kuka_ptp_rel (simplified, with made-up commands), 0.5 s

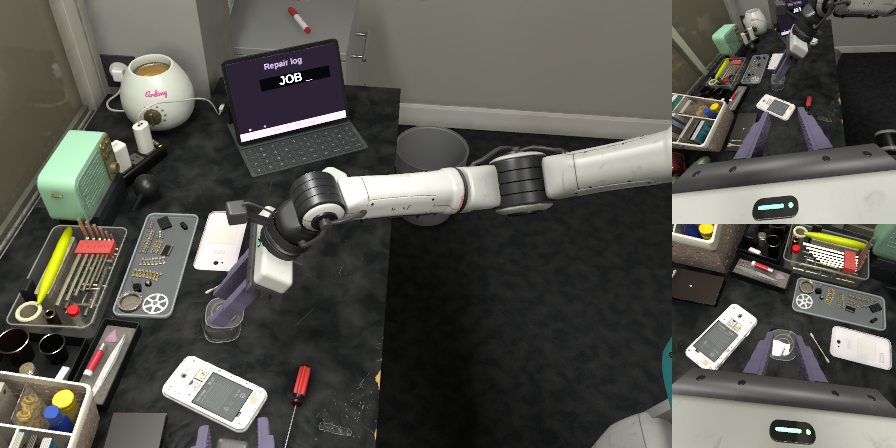R joints 52 18 -40 65 -149 67 17, 718 -194 47, 57 8 -82, 15 -99 0, 39. L joints 56 26 -38 69 -90 73 -53, 625 70 169, 21 -78 -59, -96 -26 0, 52. Torso joints 315. Camera 481 382 819, 8 -70 -71, -99 -11 0

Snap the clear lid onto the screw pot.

R: PTP_REL {A1 0.77, A2 -0.22, A3 -0.07, A4 -0.93, A5 1.25, A6 -0.25, A7 -2.00}
R: GRIP(32.8)
